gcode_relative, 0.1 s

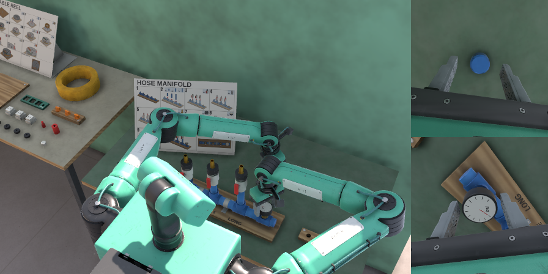R 471 -97 100, 0 0 -100, -86 52 0, 62. L 697 -40 56, 18 -12 -98, -57 -82 -1, 65. Base. Camera -440 -440 1443, 59 37 -71, 49 -87 -5

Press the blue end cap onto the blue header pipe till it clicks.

G4 P0
